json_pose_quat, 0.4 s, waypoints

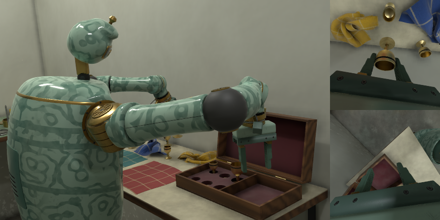R 466 -327 173, 2 -2 -100, -95 32 -2, 60. L 594 360 145, 43 1 -90, -2 100 0, 45. Base. Camera -231 -1178 586, 44 87 -21, 88 -46 -8
{"right": {"position": [0.466, -0.327, 0.173], "rotation": [0.000, -0.582, 0.813, -0.013], "gripper": 0.060}, "left": {"position": [0.594, 0.360, 0.145], "rotation": [0.219, -0.007, 0.976, 0.003], "gripper": 0.045}, "base": [0.000, 0.000, 0.000]}

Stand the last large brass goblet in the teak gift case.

{"right": {"position": [0.465, -0.327, 0.174]}, "left": {"position": [0.540, 0.221, 0.147], "rotation": [0.219, 0.154, 0.963, -0.033], "gripper": 0.042}}
